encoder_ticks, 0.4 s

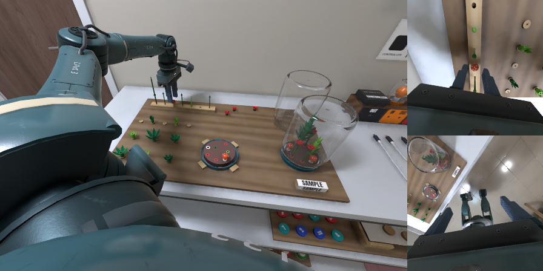R joints 154 13 -126 73 -28 100 -136, 408 -85 1274, 0 0 -100, 0 -100 0, 110. L joints 106 70 -125 55 -74 77 -84, 439 630 892, 0 0 -100, -90 -43 0, 34. Torso joints 366. Base. Head 47 44. Camera 85 60 1298, 49 52 -70, 73 -69 0
3805,2195,617,2877,1724,3187,506,110,3249,2850,629,2671,1207,2922,1096,34,366,0,0,2048,2580,2550

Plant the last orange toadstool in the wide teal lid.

3805,2196,617,2877,1724,3187,506,110,3204,2840,632,2656,1227,2886,1087,34,366,0,0,2048,2580,2550
